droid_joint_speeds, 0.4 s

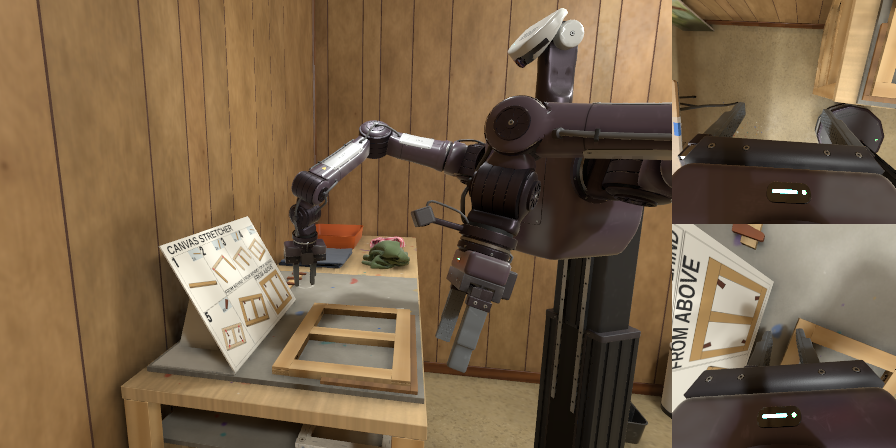R joints 111 34 -135 82 -70 11 43, 544 -330 107, -2 -25 -97, -100 -1 2, 34. L joints 109 71 -100 127 -84 -9 -60, 452 290 213, 34 5 -94, -39 -90 -19, 110. Torso joints 791. Base. Camera 703 688 444, -24 -96 -17, -97 24 0

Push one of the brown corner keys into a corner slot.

[-0.04, 0.73, 0.20, 0.00, 0.02, -0.39, -1.32, 0.69, 0.00, 0.00, 0.00, 0.00, 0.00, 0.00, 0.00, 0.00, 0.001, 0.000, 0.000, 0.000]
